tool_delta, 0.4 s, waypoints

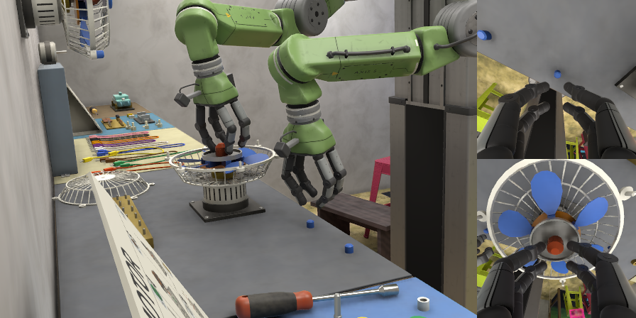R -39 217 1120, 16 98 14, -67 0 74, 32, tips 18 -24 146, 18 24 147, -18 24 147, -18 -24 146. L 124 300 981, 12 98 13, -75 0 66, 21, tips 19 18 147, 18 -19 146, -18 -19 147, -18 19 146. Base. Camera 355, -1 22 98, 100 7 0

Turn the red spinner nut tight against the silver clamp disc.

R503510499484500426499t500500500i500500500m500500500r500501500 L500500499500500500499t500500500i500500500m500500500r500500500 B500500500
